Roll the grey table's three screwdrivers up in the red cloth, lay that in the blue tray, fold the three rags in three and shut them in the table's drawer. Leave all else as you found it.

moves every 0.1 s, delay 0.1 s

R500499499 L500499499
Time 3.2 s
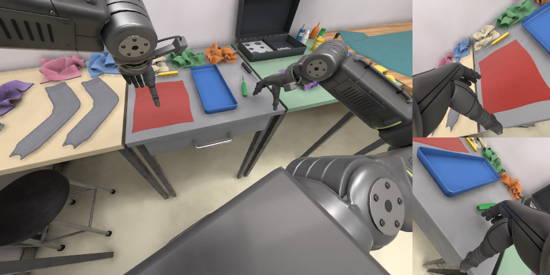C554 R551586354500600500447500585081t513490603i518589604m503590605r489590602l476588586e613565284 L461560330500600500553500415081t513510603i518411604m503410605r489410602l476412586e425496255 E468554

R500497499 L500497499
R500491499e500492500 L500491499e501492501
R500482499e500482500 L499482498e500483501
R499472499e500474500 L499473498e500474500
R499466498e500470502 L499466498e500471500
R499465498e500470502 L500466499e501471500
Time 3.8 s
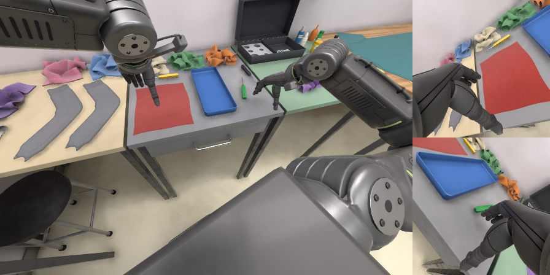C554 R551585354500600500447500585081t513490603i518589604m503590605r489590602l476588586e613565284 L461559330500600500553500415081t513510603i518411604m503410605r489410602l476412586e424496255 E468554

R500468499e500471501 L500468499e501472500
R500471499e500473501 L500471499e501473501
R500472499e500473500 L500472499e500473501
R500472499e500472500 L500472498e500473501
R500473499e500472499 L499474498e500473501
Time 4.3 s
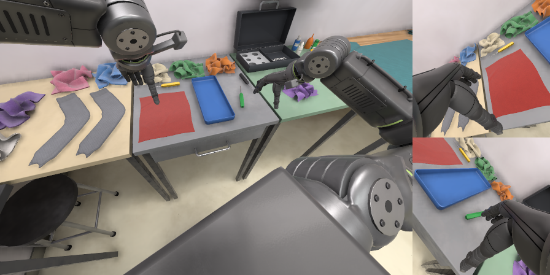C554 R551584354500600500447500585081t513490603i518589604m503590605r489590602l476588586e613565284 L461558330500600500553500415081t513510603i518411604m503410605r489410602l476412586e424495254 E468554

R500478499e500473498 L499478498e501474502
R499486498e500481498 Le501482502
hold
L500498499
R500498499
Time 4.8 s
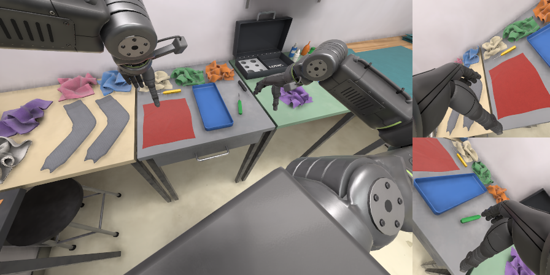C554 R551586354500600500447500585081t513490603i518589604m503590605r489590602l476588586e613565284 L461560330500600500553500415081t513510603i518411604m503410605r489410602l476412586e425496255 E468554

hold
hold
B502499496
B507494484
B514486466
B520479449
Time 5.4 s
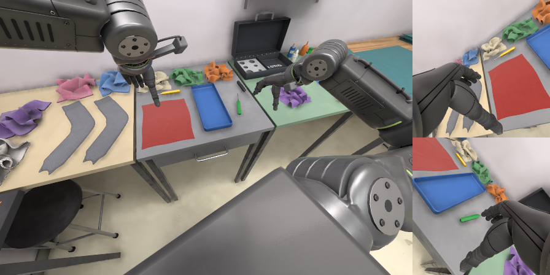C553 R551585355500600500447500585081t513490603i518589604m503590605r489590602l476588586e614565285 L461559331500600500553500415081t513510603i518411604m503410605r489410602l476412586e425496256 E468554

B525475439
B526474436
B524476441
B519481452
B512488469
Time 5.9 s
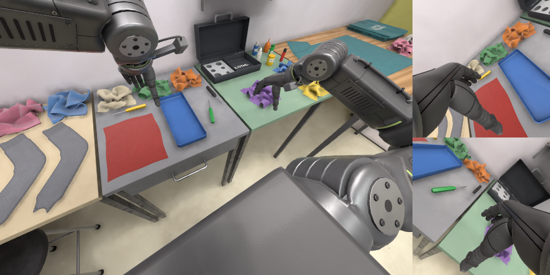C554 R551586354500600499447501585081t513490603i518589604m503590605r489590602l476588586e613565283 L461560330500600499553500415081t513510603i518411604m503410605r489410602l476412586e425496254 E468554

hold
hold
hold
hold
hold
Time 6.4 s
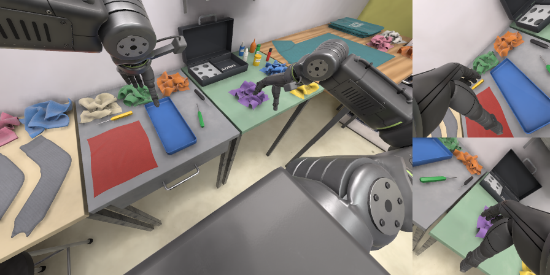C554 R551585354500600500447500585081t513490603i518589604m503590605r489590602l476588586e613565284 L461559330500600500553500415081t513510603i518411604m503410605r489410602l476412586e424495255 E468554

hold
hold
hold
E504499
E524496
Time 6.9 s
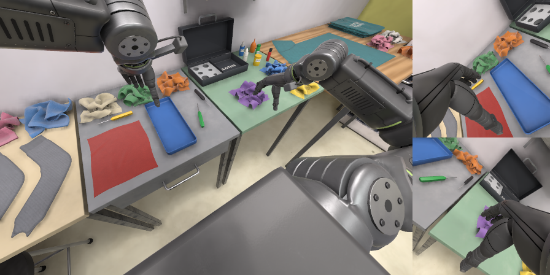C554 R551585354500600500447500585081t513490603i518589604m503590605r489590602l476588586e613565284 L461559330500600500553500415081t513510603i518411604m503410605r489410602l476412586e425496255 E468554

L500500499 E555491
E586486
E604483
E601484
E577488
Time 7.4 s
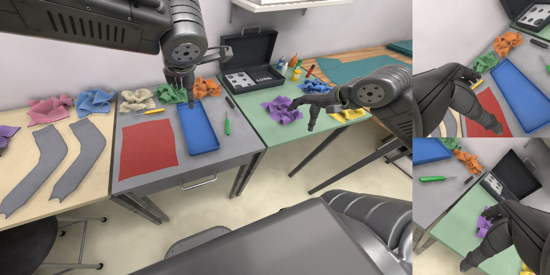C551 R584586334500600500473500596081t513490603i518589604m503590605r489590602l476588586e623566249 L491561336500600500527500404081t513510603i518411604m503410605r489410602l476412586e434496274 E485551

hold
hold
hold
hold
hold
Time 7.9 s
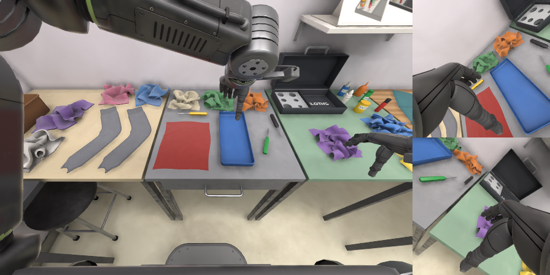C549 R608587307500600500499500600081t513490603i518589604m503590605r489590602l476588586e624567215 L519561334500600500501500400081t513510603i518411604m503410605r489410602l476412586e448497289 E500549

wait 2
R489500505500495500500t500503501i500498501m500499500r500498500l500499501e502501509 L492504510t500497501i500502501m500501500r500502500l500501501
R479500511500491500500t500512503i500494502m500496501r500496500l500498501e504501517 L484508520t500488503i500506502m500504501r500504500l500503501
R470501516500486500500t500501500i500498500m500499500e506495523 L477513531500501500500t500499500i500502500m500501500
R466501519500484500500t500515503i500492502m500494500r500496500l500497502 L474517535t500485503i500508502m500506500r500504500l500503502
R464502519500483500500t500499499i500500499m500499499r500498500l500501500e507489527 L473518537t500501499i500500499m500501499r500502500l500498500
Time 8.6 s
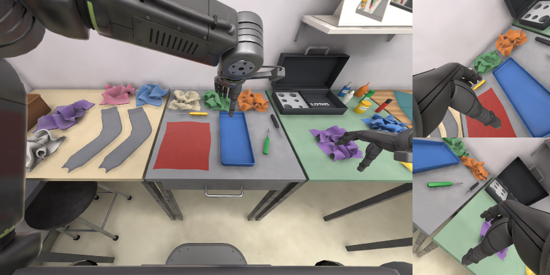C549 R602588311500600499489501599078t513496605i518584606m503587606r490586602l476586587e625567219 L515564341500600500500500400078t513504605i518416606m503413606r490414602l476415587e446499291 E500549

R464503519501482500500t500502499i500500499m500496499r500496500l500499501 L473520536t500498499i500500499m500504499r500504500l500502502
R464505520501481500500i500503498m500496500l500497502 L474520538501501500500i500497498m500504500e482527518
R464506521501480500500t500501499i500503498m500494500r500495500l500496502 L474522538t500499499i500497498m500506500r500505500l500504502e481534521
R465507521500480500500i500503498l500496502 L474524539e482536521
R465508521500480500500t500504500i500501498m500495500r500495500l500496502 L475526539500501499500t500496500i500499498m500505500r500505500l500502501e487532517
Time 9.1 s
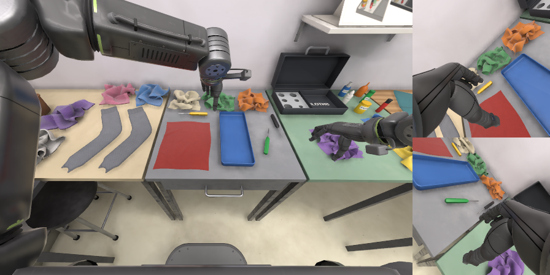C549 R588590319500600500464500593068t513499604i517579607m503580605r490581602l476581589e627560230 L504572356500600500498500400068t513501604i517421607m503420605r490419602l476418589e439508298 E500549

R467509521500480500500t500505500i500503499m500499500r500498500l500498501 L477527538t500495500i500497499m500501500r500502500l500503501
R468510520501479501500t501518500i500498500m500496500 L479528537501501500500t500482500i500502500m500504500r500502500
R470511520501478501500t500503500i500502499m500496500r500497500l501497501e494469537 L481528536501501500500t500497500i500498499m500504500r500504500l500503501
R472512520501478501500t500502500i500495499m500495500r500495500l501495501 L482529535t500498500i500505499m500505500r500505500l500505502
R474514520501478500500i500493499m500496500 L484530533t500504500i500508499m500504500r500505500
